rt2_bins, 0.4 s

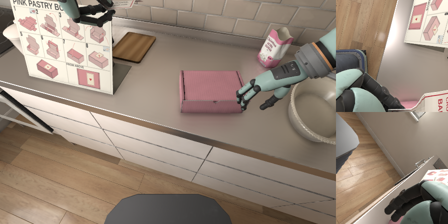R 347 -204 197, 0 0 -100, 8 100 0, 31, tips 13 17 105, 18 62 106, 3 61 105. L 480 124 351, 66 -61 -44, 29 -33 90, 0, tips 13 -32 104, 18 -39 105, 3 -42 104. Base. Head 0 49. Camera 124 0 489, 57 0 -82, 0 -100 0

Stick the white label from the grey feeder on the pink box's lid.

0 188 116 116 128 121 131 155 128 128 128 128 128 128 128 128 128 129 57 87 134 128 132 255 128 126 128 128 129 127 128 128 128 128 128 128 128 128
